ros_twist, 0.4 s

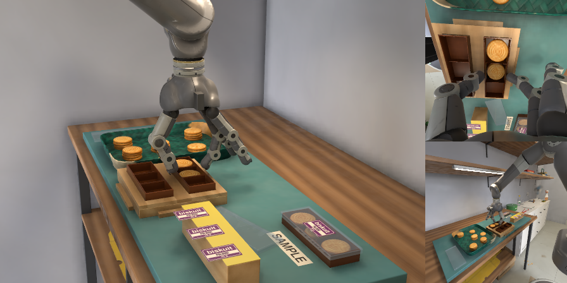R 593 45 78, 0 0 -100, 100 -4 0, 47, tips 0 -37 176, 30 108 170, 0 34 178, -30 108 169. Base. Camera 225 -897 467, 38 86 -33, 91 -40 0

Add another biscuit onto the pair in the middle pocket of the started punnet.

twist: {linear: {x: 0.005, y: 0.010, z: 0.030}, angular: {x: 0.00, y: 0.00, z: 0.00}}
gripper: {position: 0.052}
thumb: {thumb_x: 0.000, thumb_y: 0.000, thumb_z: 0.000}
index: {index_x: 0.000, index_y: 0.037, index_z: -0.029}
middle: {middle_x: 0.000, middle_y: 0.005, middle_z: 0.001}
ring: {ring_x: 0.000, ring_y: 0.031, ring_z: -0.023}
cmd_vel: {linear: {x: 0.000, y: 0.000}, angular: {z: 0.000}}
